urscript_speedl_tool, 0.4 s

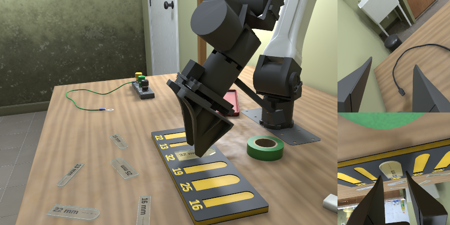R 39 237 475, -59 79 -15, 24 -1 -97, 42. L 108 112 -48, -93 36 -3, 25 69 68, 75. Camera 263, -1 35 94, 100 4 0

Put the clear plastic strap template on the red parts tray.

speedl(in_tool([0.005, -0.001, 0.006, 0.01, 0.00, 0.00]), a=5) # right
rq_move(184) # right
speedl(in_tool([0.000, 0.000, 0.000, 0.00, 0.00, 0.00]), a=5) # left
rq_move(0) # left
